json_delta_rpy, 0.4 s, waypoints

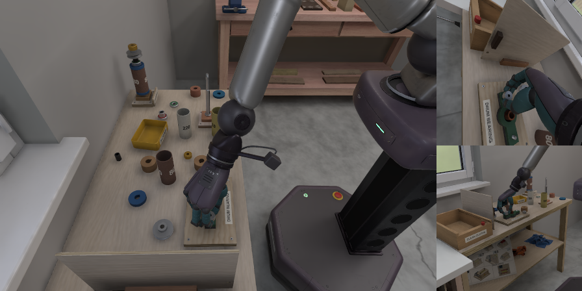R 519 205 55, -2 0 -100, 57 82 -1, 16, tips 14 30 124, 23 60 124, 6 62 125, -10 41 57, -21 40 52. Base. Camera 506 494 572, 0 -71 -70, -100 -1 2

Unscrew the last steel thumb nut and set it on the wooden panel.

{"arm": {"position": {"x": 2.5, "y": -2.8, "z": 5.1}, "rotation": {"roll": 0.3, "pitch": -0.6, "yaw": 15.0}, "grip": 0.02, "thumb": {"thumb_x": 3.0, "thumb_y": 24.2, "thumb_z": -8.8}, "index": {"index_x": -1.5, "index_y": -6.9, "index_z": -2.5}, "middle": {"middle_x": -0.3, "middle_y": -11.9, "middle_z": -4.9}, "ring": {"ring_x": -0.1, "ring_y": 0.2, "ring_z": -0.3}, "little": {"little_x": 0.1, "little_y": 0.7, "little_z": -1.1}}, "base": {"forward": -0.1, "left": 0.1, "turn_left": 0.1}}
